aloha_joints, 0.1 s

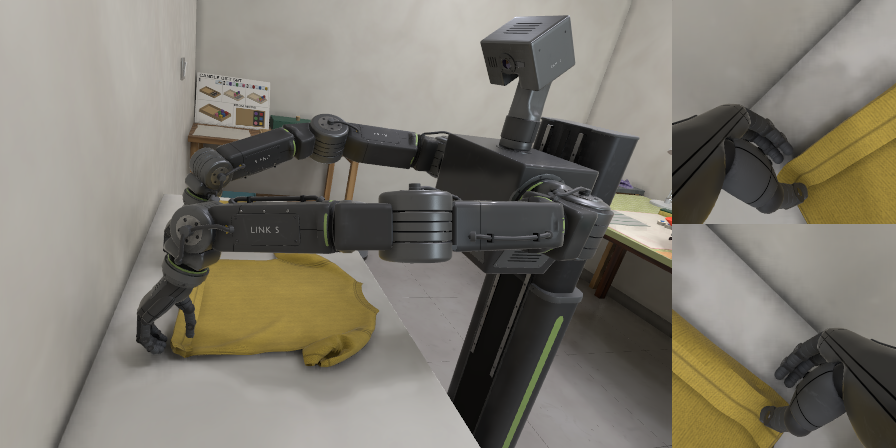R joints 94 14 -116 46 -81 59 -147, 679 -130 31, -31 0 -95, 95 0 -31, 29, tips 13 19 105, 17 60 105, 3 60 105, -10 61 102, -24 62 92. L joints 94 15 -114 47 98 -59 33, 679 140 31, -31 0 -95, -95 0 31, 29, tips 12 -18 104, 18 -61 105, 3 -60 105, -10 -61 102, -23 -63 92. Torso joints 626. Base. Camera 620 701 472, -28 -89 -37, -96 24 15
[1.633, 0.262, -1.989, 0.817, 1.707, -1.035, 0.573, 0.37, 0.012, -0.018, 0.104, 0.018, -0.061, 0.105, 0.003, -0.060, 0.105, -0.010, -0.061, 0.102, -0.023, -0.063, 0.092, 1.641, 0.237, -2.017, 0.805, -1.406, 1.025, -2.559, 0.36, 0.013, 0.019, 0.105, 0.017, 0.060, 0.105, 0.003, 0.060, 0.105, -0.010, 0.061, 0.102, -0.024, 0.062, 0.092, 0.626, 0.000, 0.000, 0.000]

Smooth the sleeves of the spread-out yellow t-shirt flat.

[1.635, 0.271, -1.993, 0.835, 1.691, -1.007, 0.592, 0.45, 0.013, -0.014, 0.104, 0.018, -0.065, 0.105, 0.003, -0.065, 0.105, -0.010, -0.066, 0.102, -0.023, -0.067, 0.092, 1.642, 0.237, -2.021, 0.807, -1.420, 1.006, -2.549, 0.43, 0.013, 0.014, 0.105, 0.018, 0.064, 0.105, 0.003, 0.064, 0.105, -0.010, 0.064, 0.102, -0.024, 0.066, 0.092, 0.626, 0.000, 0.000, 0.000]
